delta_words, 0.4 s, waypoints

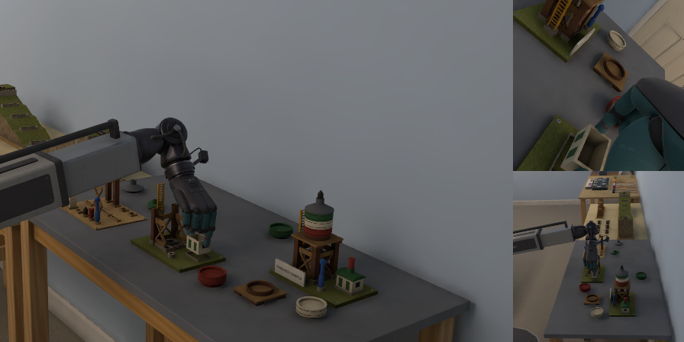R -89 624 1587, 0 100 1, 63 1 -78, 20, tips 15 17 122, 15 71 123, 7 32 70, -8 29 65, -17 31 57. Base. Camera 678, 1 28 96, 100 -5 0

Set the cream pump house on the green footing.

R right 1 down 9 away 3 tipaway 0 close 15t501516497i502486497m500500501r500500499l500500501 B500500500
